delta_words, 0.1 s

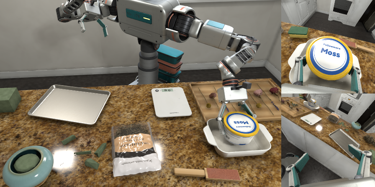R -259 490 1176, 25 62 -74, -68 -43 -59, 144. L 382 649 585, 7 66 -75, -100 0 -10, 115. Camera 711, 0 62 79, 100 1 0

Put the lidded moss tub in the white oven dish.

R right 0 L right 1 down 25 away 1 tipaway 0 close 11
